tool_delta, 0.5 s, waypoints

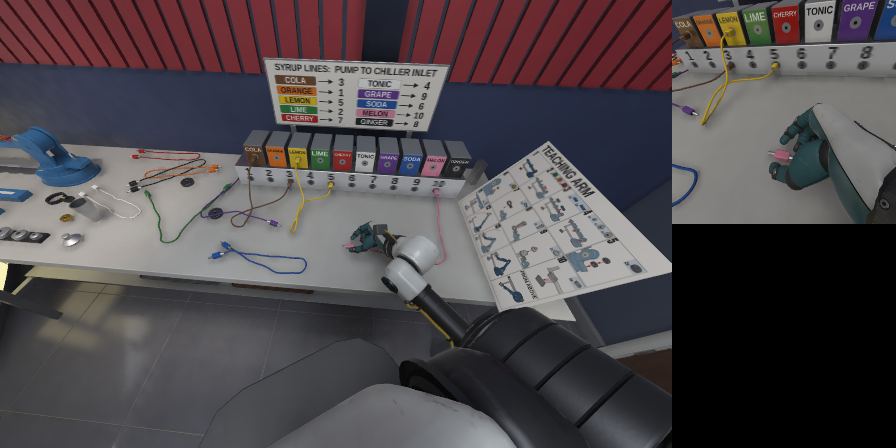R 59 554 394, -67 73 10, 14 -1 99, 16, tips 15 25 124, 15 69 125, 6 43 74, -10 41 66, -21 39 59. Base. Head -25 48. Camera 600, 1 76 65, 100 -1 0

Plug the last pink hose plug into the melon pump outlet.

R487511516501500499501t500500500i500500500m500500500r500500500l501500499 B500500500
